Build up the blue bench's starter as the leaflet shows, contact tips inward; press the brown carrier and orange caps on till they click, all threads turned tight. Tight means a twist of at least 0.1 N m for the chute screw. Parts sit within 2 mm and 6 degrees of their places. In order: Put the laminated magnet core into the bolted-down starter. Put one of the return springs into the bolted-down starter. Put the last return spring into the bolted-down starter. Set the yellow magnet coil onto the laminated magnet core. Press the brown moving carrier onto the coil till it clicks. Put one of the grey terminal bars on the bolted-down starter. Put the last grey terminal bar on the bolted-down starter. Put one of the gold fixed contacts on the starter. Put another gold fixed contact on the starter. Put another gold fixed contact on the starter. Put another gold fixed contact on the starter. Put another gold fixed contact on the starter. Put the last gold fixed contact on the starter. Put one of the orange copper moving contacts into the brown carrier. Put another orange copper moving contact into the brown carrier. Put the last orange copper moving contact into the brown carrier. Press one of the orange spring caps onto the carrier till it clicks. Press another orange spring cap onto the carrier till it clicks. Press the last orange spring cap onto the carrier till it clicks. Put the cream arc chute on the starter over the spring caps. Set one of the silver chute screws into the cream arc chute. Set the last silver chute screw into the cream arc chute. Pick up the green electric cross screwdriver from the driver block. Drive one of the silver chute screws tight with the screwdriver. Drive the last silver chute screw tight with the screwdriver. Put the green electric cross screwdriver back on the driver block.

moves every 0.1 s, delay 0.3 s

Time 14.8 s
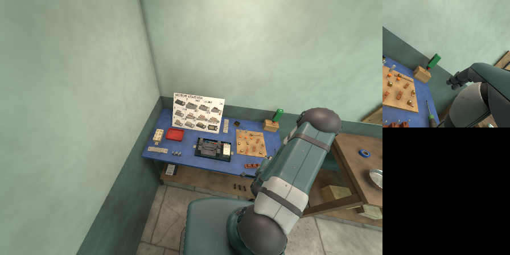C551 R603696339527588539557452567096t515488623i521606624m504606625e593580321

hold
B500500503
B500500510
B500500520
B500500530
R499500500 B500500539
B500500547
B500500555
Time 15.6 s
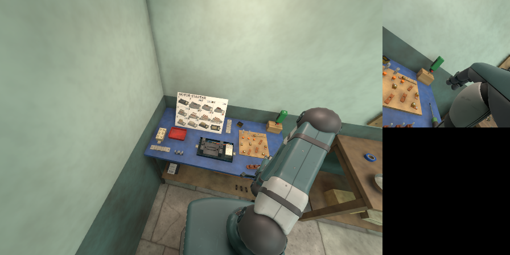C551 R603696339527588539557452567096t515488623i521606624m504606625e594580320

B500500562
B500500568
R499500501 B500500572
B500500576
R500500500500500500500 B500500578
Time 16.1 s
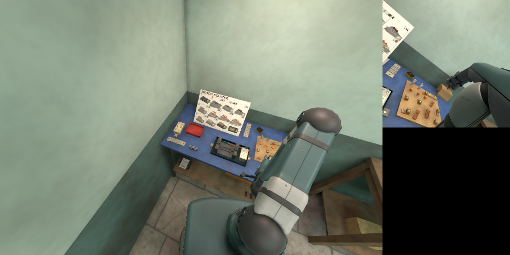C551 R602696339527588539557452567096t515488623i521606624m504606625e595580319

B500500579
B500500580
B500500579
B500500576
B500500573
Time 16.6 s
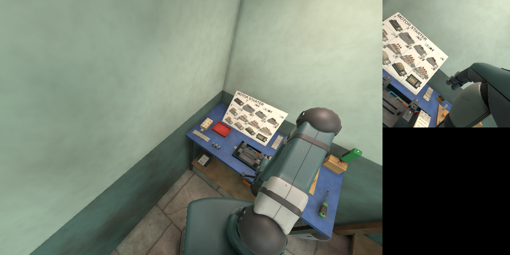C551 R602696339527588540557452567096t515488623i521606624m504606625e596580319

B500500567
B500500561
B500500555
B500500547
B500500539
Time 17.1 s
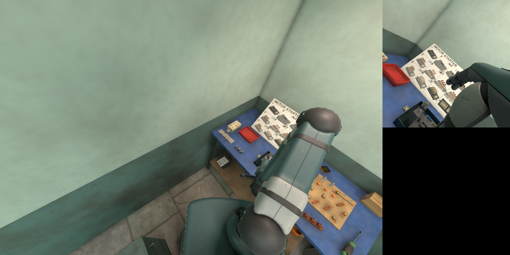C551 R602696339527588540557452567096t515488623i521606624m504606625e595580320

B500500529
B500500520
R501500500 B500500510
B504500502
B514500499
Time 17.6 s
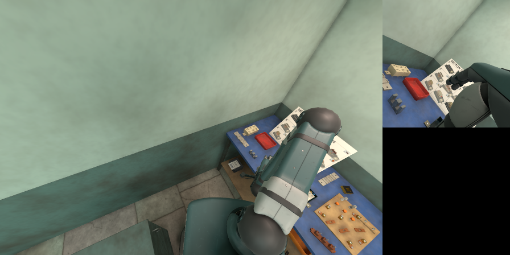C551 R602696339527588540557452567096t515488623i521606624m504606625e594580320

R500500501 B528500499
B541500499
B551500499
B557500500
B560500500
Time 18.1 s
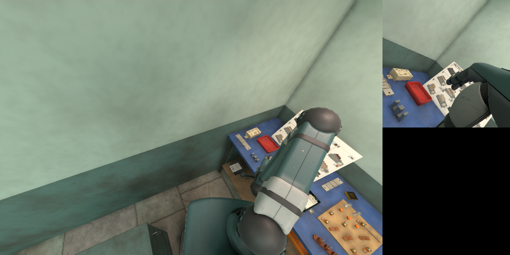C551 R603696340527588540557452567096t515488623i521606624m504606625e593580319

B560500500
B556500500
B548500500
B538500500
B525500500
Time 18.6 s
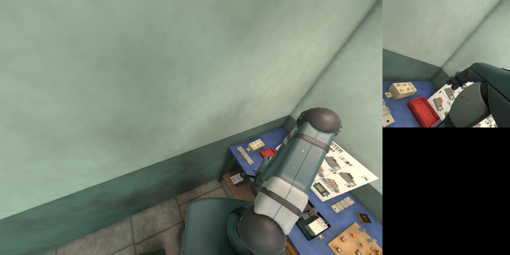C551 R602696339527588539557452567096t515488623i521606624m504606625e593580317

R500499498 B511500499
B502500494
B499500483
B499500469
R501501501500500500500 B500500457
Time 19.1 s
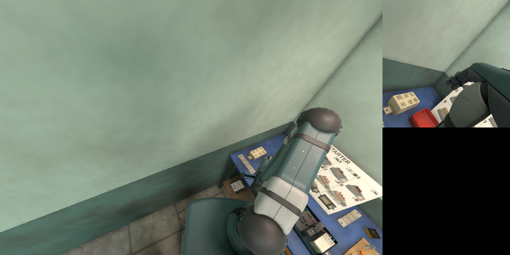C551 R603696339527588539557452567096t515488623i521606624m504606625e593580320

B500500447
B500500439
B500500431
R501500500 B500500427
R501500500 B500500425
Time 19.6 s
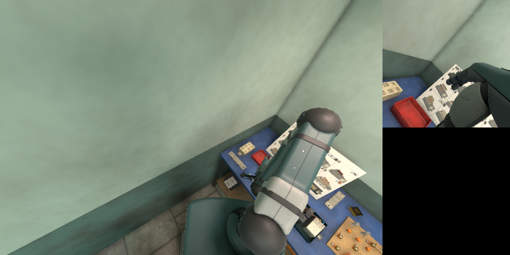C551 R603696339527588539557452567096t515488623i521606624m504606625e592580322

B500500425
R500500499500500500500 B500500428
B500500433
B500500440
B500500450
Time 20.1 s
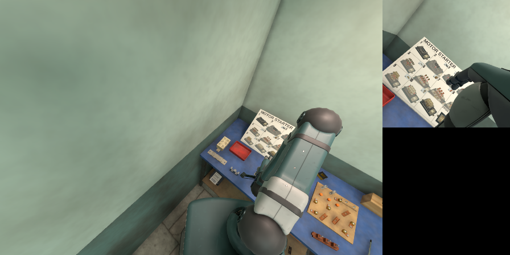C551 R603696339528588539557452567096t515488623i521606624m504606625e591580322

B500500460
R499499500 B500500472
B500500485
R499500501
hold
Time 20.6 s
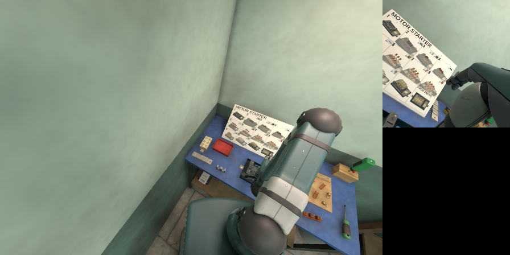C551 R603696339528588539557452567096t515488623i521606624m504606625e593580321

hold
hold
R494504520497495502500t500505501i500495501m500494500
R486508540493490504500t500512501i500488501m500488500
R481509547491488504500i500486501m500488500
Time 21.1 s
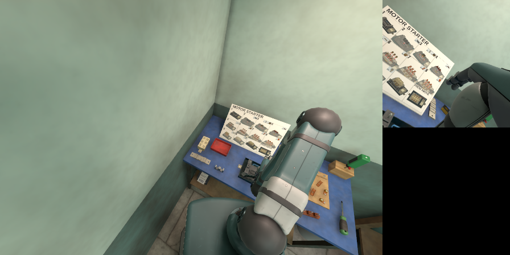C551 R603696339527588539557452567096t515488623i521606624m504606625e593580321

R478508546491488503500t500513500i500489500m500488500
R476508544492488503500t500512500i500489500m500488500
R474508543492489503500t500513500i500489500m500488500
R471508543492489503500t500513500i500489500m500488500
R469508541492489502500t500511500i500489500m500488500
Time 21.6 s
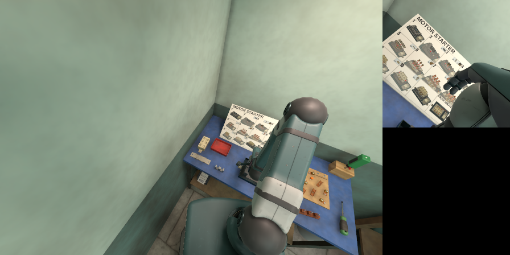C551 R594700360515594532545465582072t515503624i521589626m504591625e582574325

R467508539492489502500t500510500i500493500m500489500
R465508538492489502500t500502500i500494500m500495500
R462507536493489502500t500502500i500496500m500497500
R461507534493490501500t500499500i500498500
R460508532493490501500t500507499i500495499m500497499
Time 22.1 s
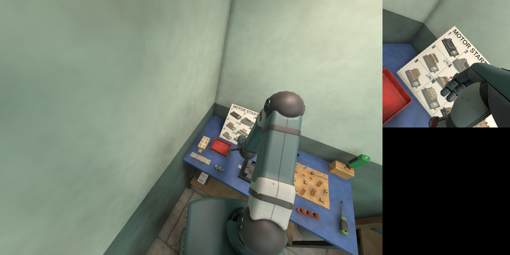C551 R578706382506598519527481594038t515520624i521574626m504572625e568572330

R458508531493490501500t500503500i500499500m500499500
R457508529493490500500t500506499i500496499m500498499
R458507526493490500500t500499500i500502500m500501500
R473503515496494500500
R490501505
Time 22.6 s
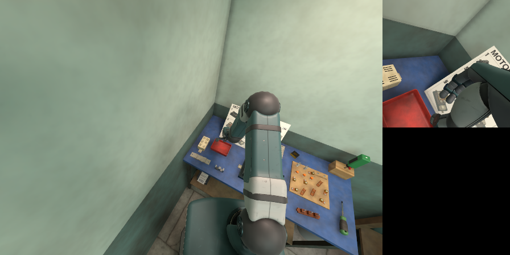C551 R557710399502600505509495600031t515524624i521569625m504570625e555577335

hold
hold
hold
R499499500
Re500500498
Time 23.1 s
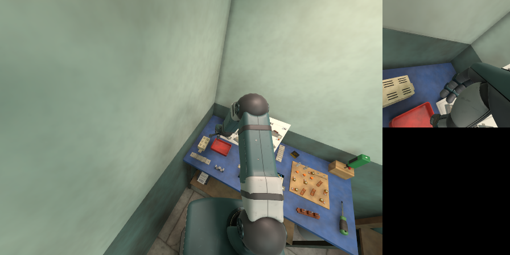C551 R548712405502600500501500600032t515523624i521570625m504570625e548580337

hold
Re500501496
Re500502495
Re500503494
Re500502493
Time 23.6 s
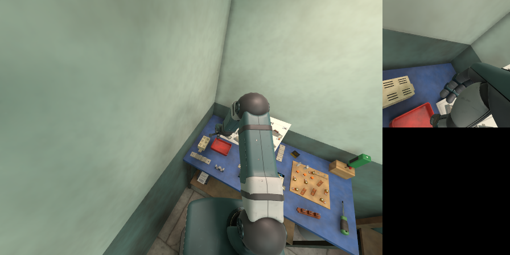C551 R547710405502600500501500600032t515523624i521570625m504570625e548579337

Re500504492
R500499500e500504491
Re500504490
Re500505490
Re500506490
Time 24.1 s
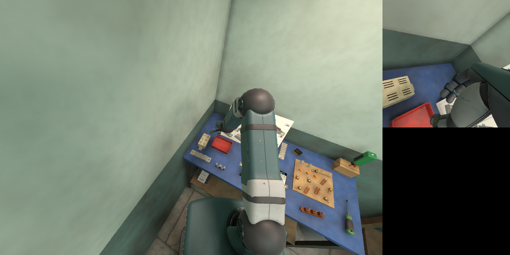C551 R547701404502600500501500600032t515523624i521570625m504570625e548571333

Re500506490
Re500506490
Re500507490
Re500507489
Re500508489
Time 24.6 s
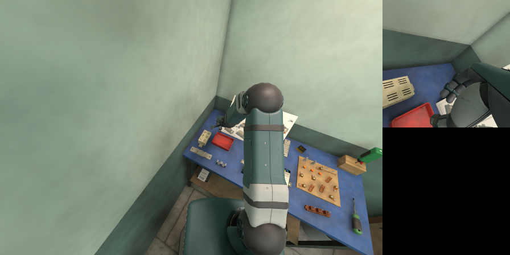C551 R547690405502600500501500600032t515523624i521570625m504571625e548563328

Re500508489
Re500508491
Re500507492
R500501500e500506494
Re500505496
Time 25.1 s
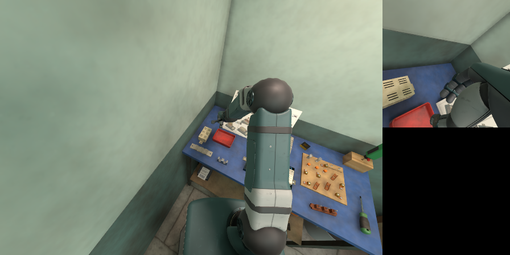C551 R547680404502600500501500600032t515523624i521570625m504570625e548557322

hold
Re500502498
hold
hold
hold
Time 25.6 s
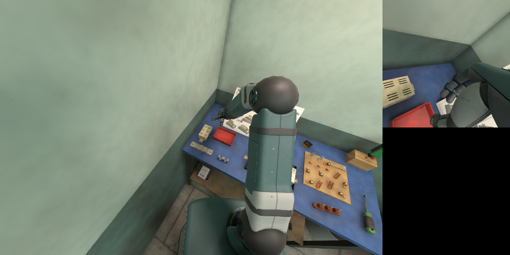C551 R547674405502600500501500600032t515523624i521570625m504570625e548554319

hold
R501501500
hold
R500501500e500497504
Re500495507
Re500494509
Re500494510
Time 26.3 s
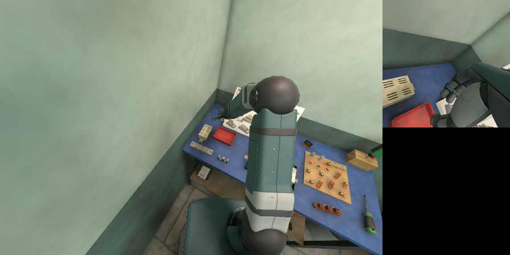C551 R548674405502600500501500600032t515523624i521570625m504571625e548554319

Re500493510
Re500493511
Re500493511
Re500493511
Re500494510
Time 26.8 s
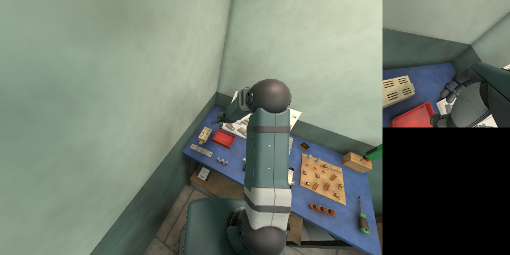C551 R547683405502600500501500600032t515523624i521570625m504571625e548559323

Re500494509
Re500495508
Re500495507
R500499500e500496506
Re500497504
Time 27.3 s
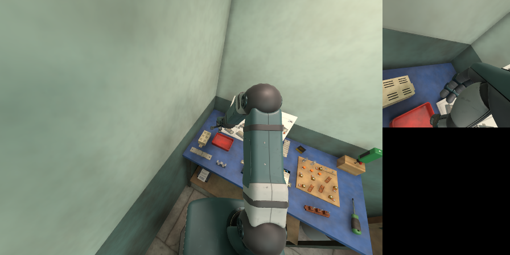C551 R548693405502600500501500600032t515523624i521570625m504571625e548566329

hold
hold
hold
hold
R501502476501506504500
R501505453502512508500
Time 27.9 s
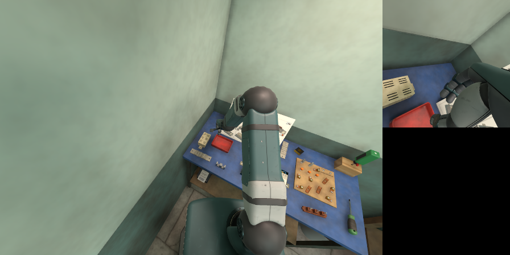C551 R547698405502600500501500600032t515523624i521570625m504570625e548569331

R501505444503513509500
R501506444502513509500
R501506446502514510500
R501506445502514510500
R501506445502514510500
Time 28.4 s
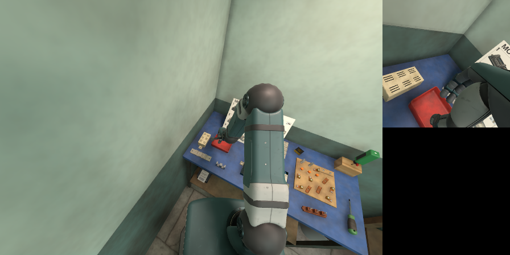C551 R547700386491600504517497598032t515523624i521570625m504571625e549565329

R501506448502513509500
R501504468501508505500
R500502490
R500501500500500500500
hold
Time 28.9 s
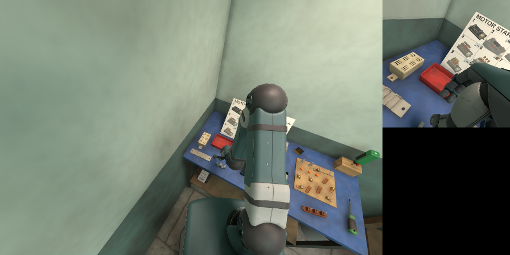C551 R547703357476596513542498591033t515523624i521570625m504571625e551565328

R500500500
R500504500
R503522500500501500500
R507541500500502500500
R509550500500502500500
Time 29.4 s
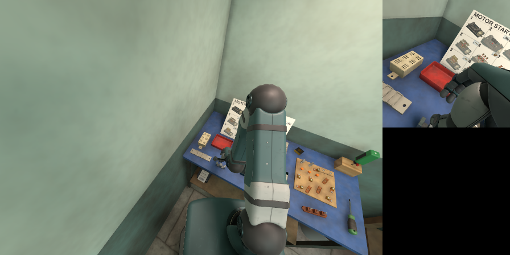C551 R547703356475596513542498591033t515523624i521570625m504571625e552566329

R508548499500502500500
R505535498
R503520499
R502513500
R501512500
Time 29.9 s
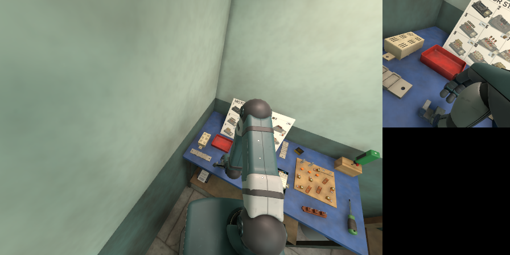C551 R550725356476596514545499589033t515523624i521570625m504571625e555588339

R500512500
R500511499
R500507500
R501502500
hold
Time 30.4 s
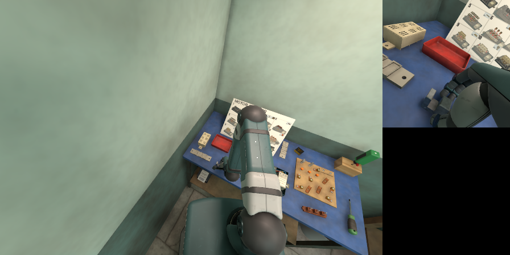C551 R551733356476596514545498589033t515523624i521570625m504571625e556597342

Rm500501501
Rt500504500i500496500m500497501
hold
Ri500496500m500496500
Rt500503500i500496500m500495500
Rt500503500i500496500m500495500
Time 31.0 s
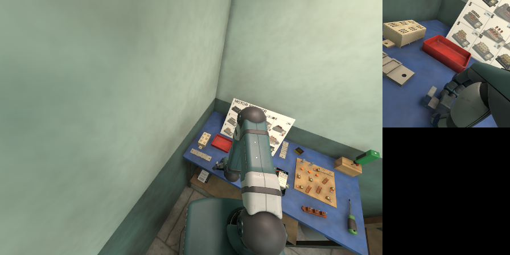C551 R551734356476596514545498589029t515525624i521569625m504569625e556599342

Ri500496500m500495500
Rt500503500i500496500m500495500
Rt500498500i500496500m500495500
Ri501500500m500495500
Rt500503499i500498499m500500499
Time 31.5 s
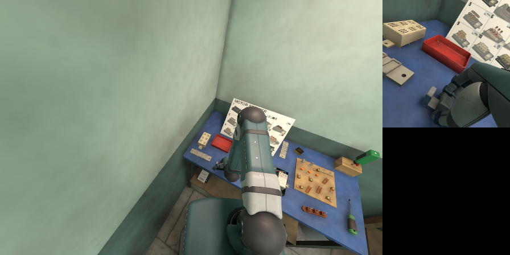C551 R551734356476596514545498589019t515529624i521563625m504563625e556599342

Rt500508499i500497499m500500499
hold
Rt500506499m500498500
Ri499496499
hold
hold
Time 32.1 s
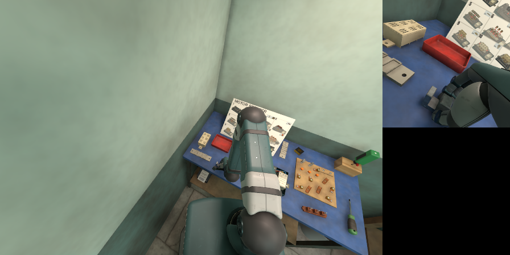C551 R551734356476596514545498589017t515530624i521561625m504561625e556599342

R499501501498494496500
R498500501496488492500
R498500501496486490500
R498500501497486490500t499504499
R497500501497486490500i500497499
R497501500497485490500t498503499m500500499
R498501500498485490500
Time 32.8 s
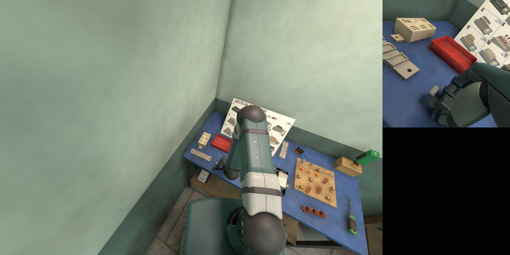C551 R551734356485599507532498595017t516529624i521561625m504560625e555597342

R498501500499485490500t499504499
R497500500500485490500t499505499i500496499
R498500500500487491500t499504499
R499501500500492494500t499503499i500497499
hold
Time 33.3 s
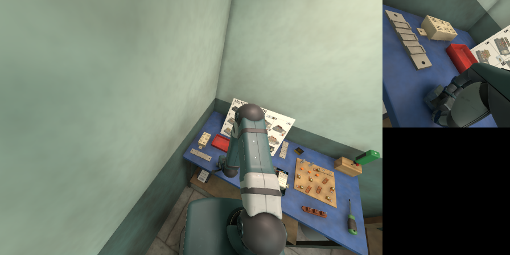C551 R550734356503600501505498600017t515529624i521561625m504560624e553595342

R499500500
Rm500500501
hold
hold
Rt500502500i500499500
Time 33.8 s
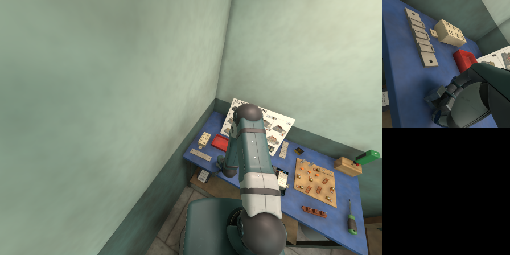C551 R550734356512599503492498600018t515529624i521561625m504561624e551595342

Rt501500500i500499500m500500499
Rt500498500i500502500m500502499
Rt500497500i500503500m500503500
Rm500503500
Rt500499500i500503500m500504500
Rt500501500m500503500
Ri500502500m500503501
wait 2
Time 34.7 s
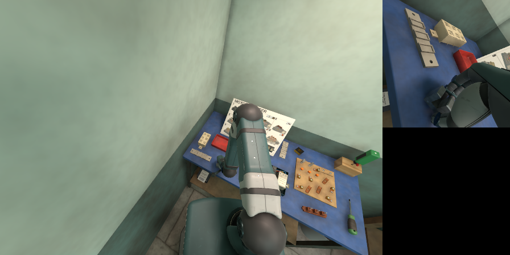C551 R550734356512599503492498600025t515526624i521565625m504565624e551595342

R500499500
R500498500500501501500
R501499500500506504500
R503500501500511507500
R502501501500508506500
R501501500500503502500
hold
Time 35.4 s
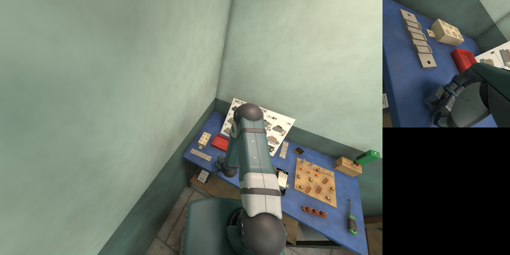C551 R550734356508600502498498600025t515527624i521567625m504567625e552594342

hold
Rt500505500i500495500m500495500
hold
Rt501500500i500495500m500495500
Rt500498500i500495500m500495500
Ri501500500m500495500
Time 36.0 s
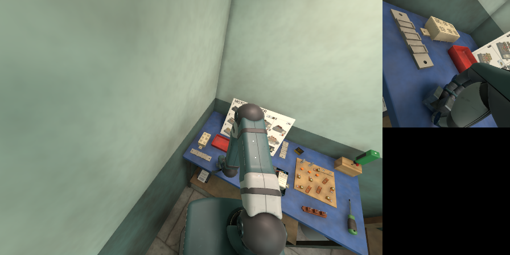C551 R550734356504600502503498600024t515527624i521566625m504566625e552595342

Rt500503499i500499499m500499499
Rt501508499i500497499m500500499
Rm500499499
R500500500i500496499m500498499
Ri500495499m500497499
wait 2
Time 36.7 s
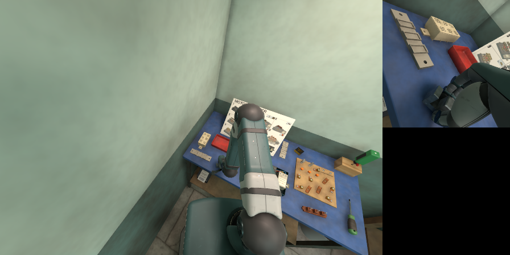C551 R550734356504600502503498600017t515529625i521560625m504561625e552595342

R499501500500494496500t500507498
R498501500500489492500
R499500500500492494500
R500500500500497498500
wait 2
Rt500511497i499493497m500497499
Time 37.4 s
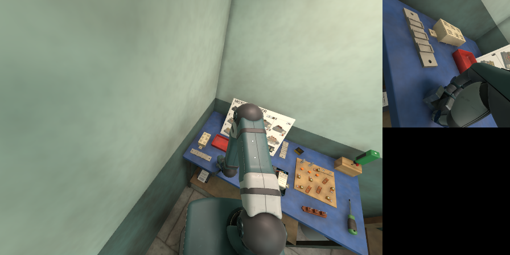C551 R551734356511599503492498600016t515529624i521560626m504560625e552595342

Rt501517495i499489496m500495498
Rt501518495i499488496
Rt501519494m500495498
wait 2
R501477500i500488495
R504454500500501500500
R513447501500503500500
R523451503500506499500
R536464505499509499500
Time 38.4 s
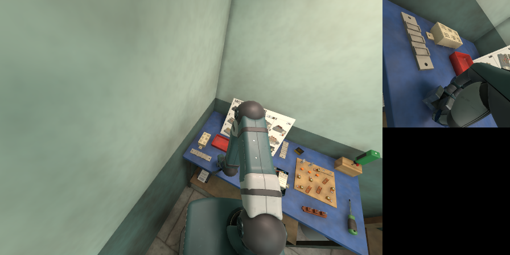C551 R551727356512599502492498600015t515530624i521560625m504560625e551591340

R547479504499512499500
R554490501500513499500
R557496498500513498500
R558499495499513498500
R558500492500513498500
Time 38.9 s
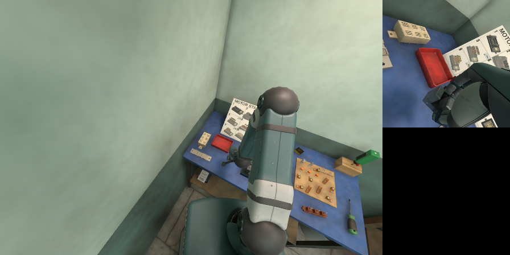C551 R568708358513599500508499600015t515530624i521560625m504560625e561568329

R557500487500513498500
R556501484499513499500
R552510482499512499500
R545522483500510498500
R531537487500507499500
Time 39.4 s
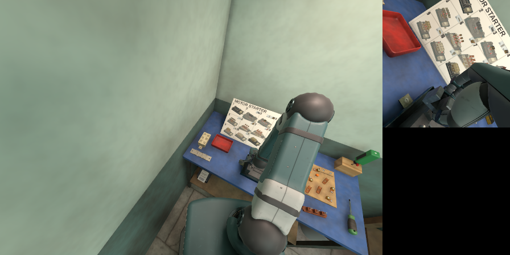C551 R595708354515599497530499595015t515530624i521560625m504560625e579568322

R518545492500504499500
R508531496
R502511498
hold
R500499499500500500500
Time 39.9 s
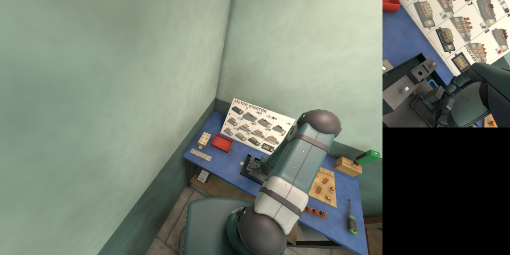C551 R614724347515599493545500589015t515530624i521560625m504560625e594582320

hold
R500501500500501500500
R500507499501503502500
R501514499501505504500
R501513500501504503500
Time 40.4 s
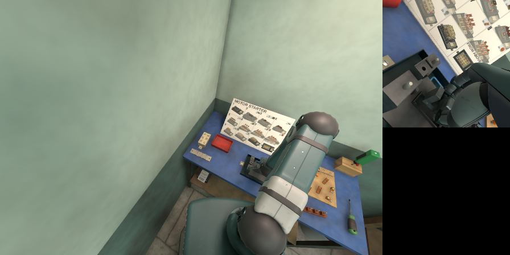C551 R615725347515599493545499589015t515530624i521560625m504560625e596585321

R500508500
hold
hold
R500501500
hold
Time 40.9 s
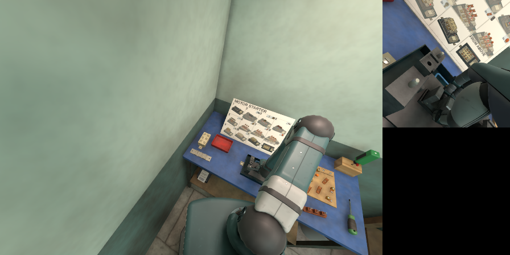C551 R615731347511599494550500586015t515530624i521560625m504560625e597590322

R500502500t501514496i499491497m500496499
Rt500505499i500497499m500499500
Rt500499500i500501500m500501500
Rt500497500i500504500m500504500
Rt500497499i500505500m500505500
hold
